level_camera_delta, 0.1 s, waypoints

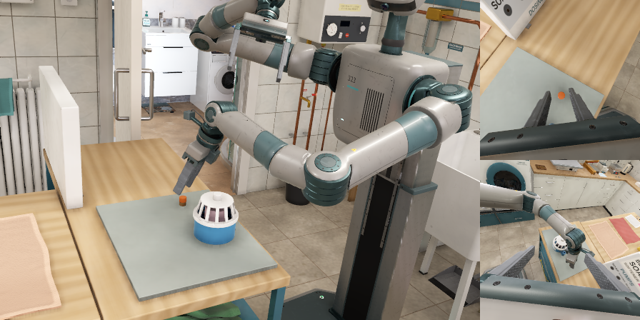R 69 295 1318, -13 73 -67, -99 -15 4, 128. L -106 628 1237, -36 92 16, 40 0 91, 46. Camera 703, 4 39 92, 100 -9 0

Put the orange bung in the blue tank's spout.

R500500499500500500500 L500500500500499500500
